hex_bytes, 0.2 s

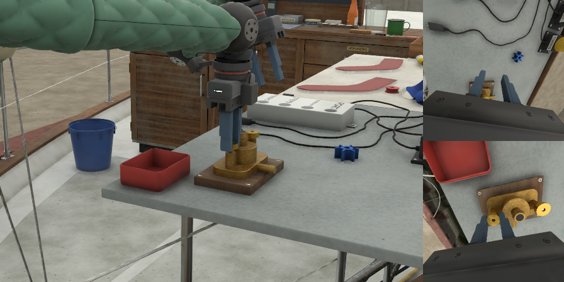R 40 340 1108, 0 100 0, 44 0 90, 25. L 128 264 1336, 32 93 -15, 80 -36 -48, 36. Camera 424, 0 29 96, 100 -2 0

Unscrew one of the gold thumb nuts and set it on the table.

7FF8008007F881431CFF6800800800800800800AD4
